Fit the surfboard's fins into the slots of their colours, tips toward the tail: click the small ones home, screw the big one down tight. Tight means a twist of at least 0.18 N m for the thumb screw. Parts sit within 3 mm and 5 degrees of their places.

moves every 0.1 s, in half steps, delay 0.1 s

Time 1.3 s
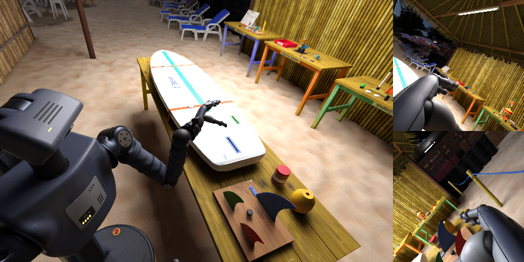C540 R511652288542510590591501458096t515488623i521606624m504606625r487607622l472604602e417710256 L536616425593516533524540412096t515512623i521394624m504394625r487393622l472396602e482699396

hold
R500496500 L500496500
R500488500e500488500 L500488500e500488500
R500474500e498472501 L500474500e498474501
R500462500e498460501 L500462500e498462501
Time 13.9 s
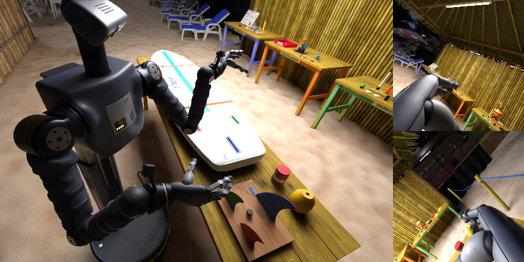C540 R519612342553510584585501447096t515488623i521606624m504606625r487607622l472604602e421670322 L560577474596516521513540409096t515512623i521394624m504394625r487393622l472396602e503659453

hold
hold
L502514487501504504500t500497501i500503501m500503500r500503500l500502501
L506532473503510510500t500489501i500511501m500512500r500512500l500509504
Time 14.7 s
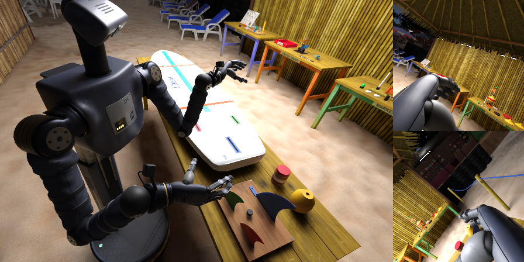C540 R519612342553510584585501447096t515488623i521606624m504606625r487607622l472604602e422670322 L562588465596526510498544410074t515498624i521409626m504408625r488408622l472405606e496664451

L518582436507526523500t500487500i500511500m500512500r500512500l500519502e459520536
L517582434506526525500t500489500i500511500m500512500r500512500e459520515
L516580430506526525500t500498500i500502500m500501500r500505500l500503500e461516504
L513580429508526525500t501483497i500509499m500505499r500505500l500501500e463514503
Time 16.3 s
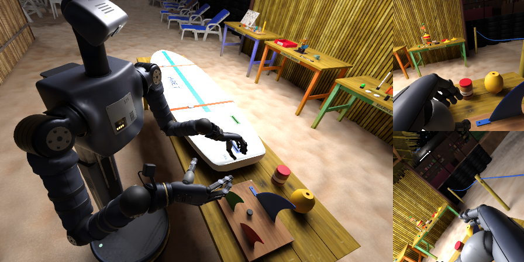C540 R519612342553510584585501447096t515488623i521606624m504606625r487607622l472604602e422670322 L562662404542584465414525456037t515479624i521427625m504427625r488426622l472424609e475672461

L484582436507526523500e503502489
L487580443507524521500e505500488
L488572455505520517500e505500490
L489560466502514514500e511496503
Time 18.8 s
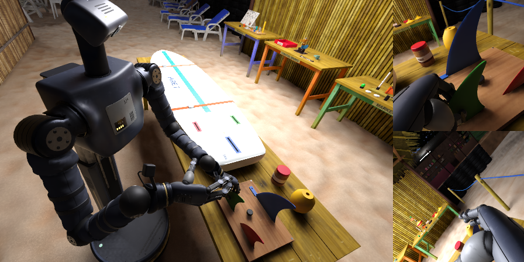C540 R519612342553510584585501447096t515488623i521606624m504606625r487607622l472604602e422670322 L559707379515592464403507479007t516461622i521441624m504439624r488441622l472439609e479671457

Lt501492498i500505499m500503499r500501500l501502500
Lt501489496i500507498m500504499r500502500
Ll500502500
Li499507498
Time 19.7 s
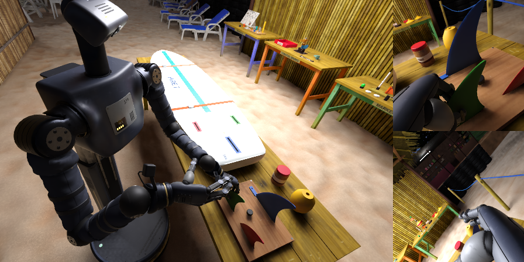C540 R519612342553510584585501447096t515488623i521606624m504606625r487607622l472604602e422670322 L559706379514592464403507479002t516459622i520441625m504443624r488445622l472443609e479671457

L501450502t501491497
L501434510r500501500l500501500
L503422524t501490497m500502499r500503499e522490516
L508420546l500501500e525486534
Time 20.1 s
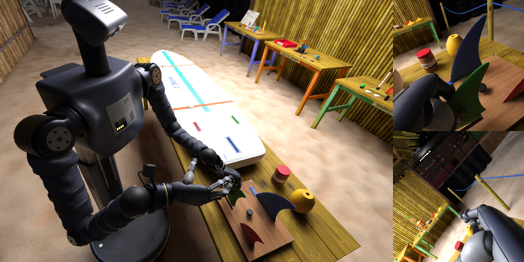C540 R519612342553510584585501447096t515488623i521606624m504606625r487607622l472604602e422670322 L559694381515592464403507479002t515460622i521442625m504443625r487445622l472444609e481671457

L513428569502500499500
L515444589
L514458600504500499500i500508497m500503499
L516470604506500498500
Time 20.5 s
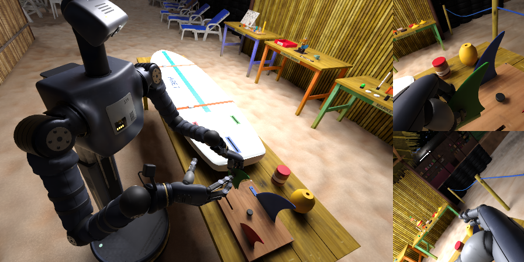C540 R519612342553510584585501447096t515488623i521606624m504606625r487607622l472604602e422670322 L562680397515592465403508479002t515459623i521442625m504443624r487446622l472444609e484668467

L516482606e494472588
L517488608504502499500e489466592
L517490608505502496500e483462587
L517488608505500496500
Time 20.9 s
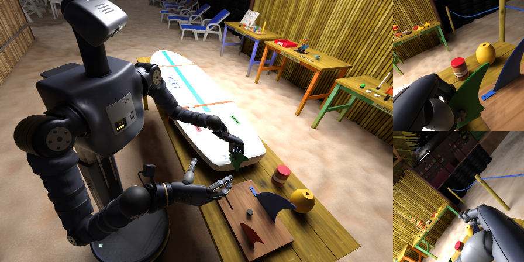C540 R519612342553510584585501447096t515488623i521606624m504606625r487607622l472604602e422670322 L565676420516593468403510480001t515460623i521442625m504444624r487446622l472444609e483662486

L517488608
L517490608504500499500
L517490608506500498500
L517490608506500498500
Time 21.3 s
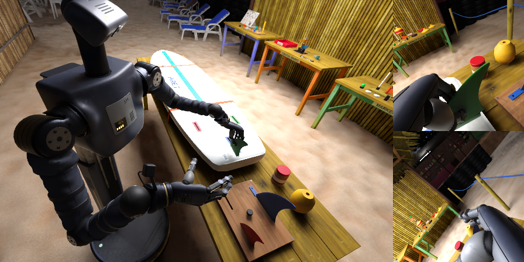C540 R519612342553510584585501447096t515488623i521606624m504606625r487607622l472604602e422670322 L569674443518594470403512480001t515460623i521442625m504444624r487446622l472444609e478653502

L517490608505500496500
L517490608505500496500e472448553
L516490606506500498500
L519488607504500499500
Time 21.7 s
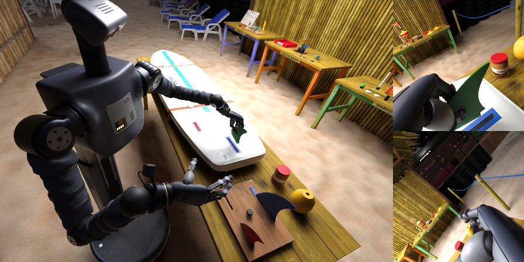C540 R519612342553510584585501447096t515488623i521606624m504606625r487607622l472604602e422670322 L573672466519595474403515481001t515460623i521442625m504444624r487446622l472444609e471642515

L519490607504500499500
L517490608506500498500
L515490608505500496500
L517490608505500496500
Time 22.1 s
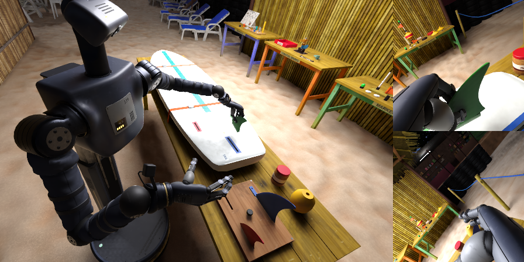C540 R519612342553510584585501447096t515488623i521606624m504606625r487607622l472604602e422670322 L577670490520595477403516482001t515460623i521442625m504444624r487446622l472444609e467634522

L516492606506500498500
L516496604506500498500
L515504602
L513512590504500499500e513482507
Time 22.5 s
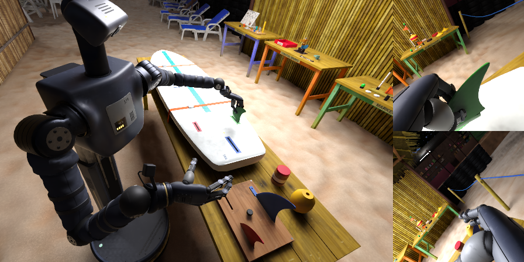C540 R519612342553510584585501447096t515488623i521606624m504606625r487607622l472604602e422670322 L581669512522595480403519483001t515460623i521442625m504444624r487446622l472444609e466628525

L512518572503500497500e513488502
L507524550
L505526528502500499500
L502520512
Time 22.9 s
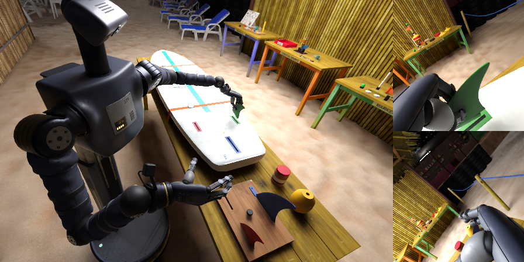C540 R519612342553510584585501447096t515488623i521606624m504606625r487607622l472604602e422670322 L583673527523595481403520483001t515460623i521442625m504444624r487446622l472444609e469626525

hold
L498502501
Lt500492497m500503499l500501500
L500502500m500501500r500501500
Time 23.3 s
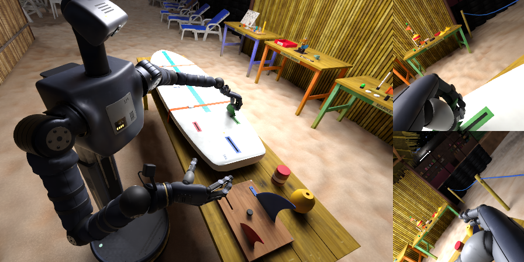C540 R519612342553510584585501447096t515488623i521606624m504606625r487607622l472604602e421670322 L583675527523596481403520483000t516455621i521446624m504446623r488448621l472444609e470627525

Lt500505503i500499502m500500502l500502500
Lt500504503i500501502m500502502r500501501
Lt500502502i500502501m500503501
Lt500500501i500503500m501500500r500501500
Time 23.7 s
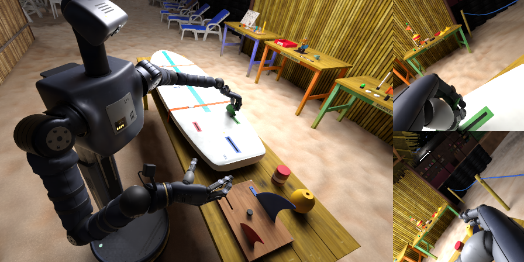C540 R519612342553510584585501447096t515488623i521606624m504606625r487607622l472604602e421670322 L583675527523596481403520483000t515459624i521445626m504447625r487448622l472446609e470627525

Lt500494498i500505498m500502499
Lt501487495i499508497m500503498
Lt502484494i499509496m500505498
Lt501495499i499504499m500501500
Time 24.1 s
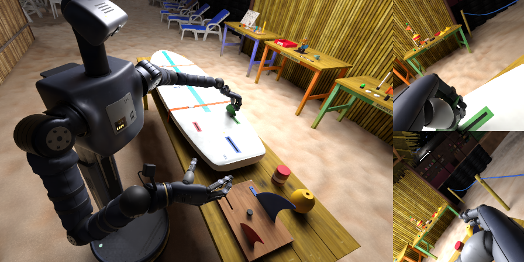C540 R519612342553510584585501447096t515488623i521606624m504606625r487607622l472604602e421670322 L583675527523596481403520483000t515456623i521447625m504449624r488449621l472447609e470627525

Lt501499499i500502499
L506498505498498501500t500504500i500499500m500497501r500496500l500497501
L511496509496494501500t500510500i501492500m500490500r500491500l500492501
L516492512494492502500t500514501i500487501m500487501r500490500l500490500
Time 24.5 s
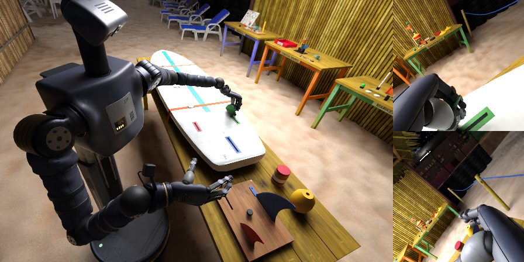C540 R519612342553510584585501447096t515488623i521606624m504606625r487607622l472604602e421670322 L584675528523595481404519482000t515459624i521446625m504448625r488447621l472445609e470627525

L519492515492490502500i500490500m500489500r500490500
L519494519490488503500r500492500l501493499
L515496522491486505500l500495500
L510498524491486505500
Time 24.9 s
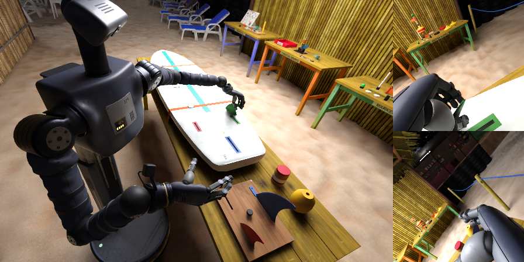C540 R519612342553510584585501447096t515488623i521606624m504606625r487607622l472604602e421670322 L588674532522595477405516473021t515471624i521435626m504435625r487435621l473435609e475625524

L502502527492486502500
L493506531490486503500
L485512534490486503500
L480520536492488502500
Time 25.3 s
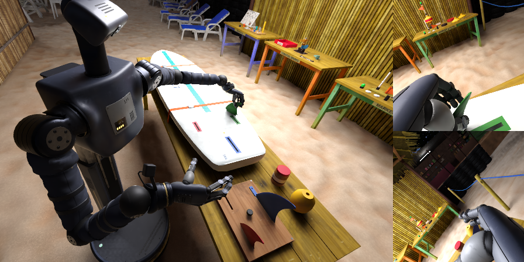C540 R519612342553510584585501447096t515488623i521606624m504606625r487607622l472604602e421670322 L588675538522594473408511463021t515472625i521435625m504435625r487434621l472432609e477625524

L477526534492490502500
L480528529494490502500
L484524524496492501500
L490518516
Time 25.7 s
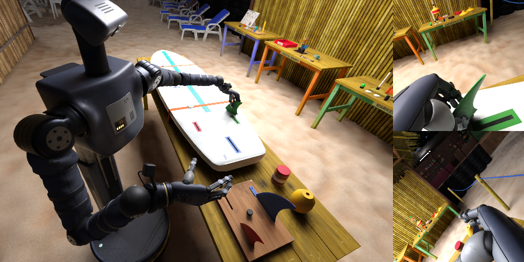C540 R519612342553510584585501447096t515488623i521606624m504606625r487607622l472604602e421670322 L583680544523592470411508455021t515472625i521435625m504435625r487434621l472432609e476627523

L494510508498498501500
L497504503
hold
hold
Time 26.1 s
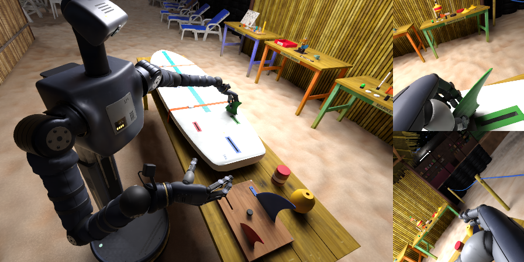C540 R519612342553510584585501447096t515488623i521606624m504606625r487607622l472604602e421670322 L582682546523592469412507454021t515472625i521435625m504435625r487434621l472432609e475628522

hold
hold
hold
L498498501500494500500t500494500i500505500m500504500r500504500l500505500
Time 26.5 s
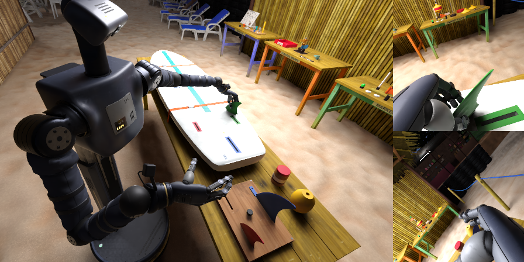C540 R519612342553510584585501447096t515488623i521606624m504606625r487607622l472604602e421670322 L582682546523592469412507454021t515472625i521435625m504435625r487434621l472432609e475628522

L494498502500488500500m500505500
L492496502501486502500t500494500i500506500m500505500r500505500l501506500
L494496502500488500500t500495500i500506500m500505500r500505500l501506500e488486510
L498498501500492500500t500495500i500506500m500505500r500505500l500505500
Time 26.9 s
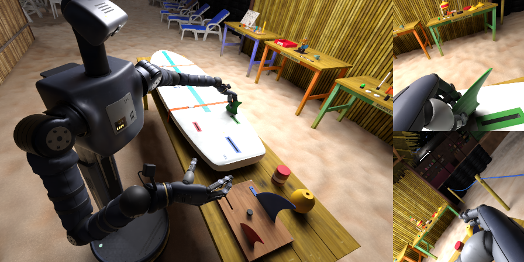C540 R519612342553510584585501447096t515488623i521606624m504606625r487607622l472604602e421670322 L581682546525592471416506447010t515466625i521441626m504440625r487439621l472438609e473627524

Lt500495500i500506500m500505500r500505500l500505500
Lt500499500i500501500m500505500r500505500l500505500
Lt500500499m500505500r500505500l500505500
L500500500t501493497i500505498m500500499r500507500l500505500
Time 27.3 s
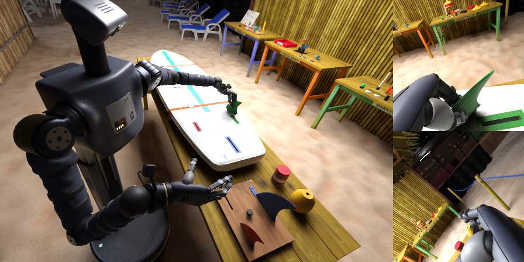C540 R519612342553510584585501447096t515488623i521606624m504606625r487607622l472604602e421670322 L581681547526592472417506445004t515464625i521444626m504446626r487445622l472445609e472626524

L500490500t501486496i499508498m500500499
L499480498t502480494i499510497m500502498
L500470492504506499500i499511496r501503499
L501466483508512498500t501484494i499513495m501504498r501504498l500501500
